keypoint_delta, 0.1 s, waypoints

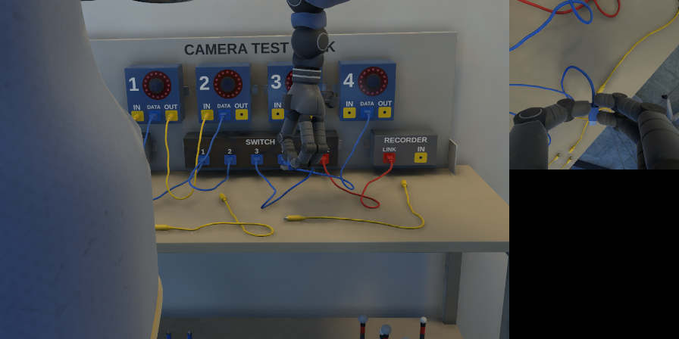R 82 380 1218, -11 99 -12, 43 -6 -90, 6, tips 0 -16 159, 15 9 159, -15 15 159. Camera 1294, -1 30 95, 100 3 0

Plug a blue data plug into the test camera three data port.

R506491514500499508480500514t500518488i500485491m500485492
